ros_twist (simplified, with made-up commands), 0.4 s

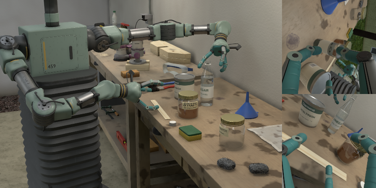R 350 351 86, 7 97 -22, 100 -7 0, 105, tips 0 -61 147, 52 30 147, -52 30 147. L 359 700 165, 56 -51 -65, 72 -7 69, 81, tips 0 27 147, 23 -13 147, -79 -45 142. Camera 1903 -570 664, -84 46 -30, 48 87 -2

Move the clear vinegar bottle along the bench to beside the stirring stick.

right_twist: {linear: {x: 0.000, y: 0.000, z: 0.000}, angular: {x: 0.00, y: 0.00, z: 0.00}}
right_gripper: {position: 0.105}
right_thumb: {thumb_x: 0.000, thumb_y: 0.000, thumb_z: 0.000}
right_index: {index_x: 0.000, index_y: 0.000, index_z: 0.000}
right_middle: {middle_x: 0.000, middle_y: 0.000, middle_z: 0.000}
left_twist: {linear: {x: 0.018, y: -0.023, z: -0.037}, angular: {x: -0.08, y: 0.01, z: 0.05}}
left_gripper: {position: 0.080}
left_thumb: {thumb_x: 0.000, thumb_y: 0.000, thumb_z: 0.000}
left_index: {index_x: 0.000, index_y: 0.000, index_z: 0.000}
left_middle: {middle_x: 0.000, middle_y: 0.000, middle_z: 0.000}
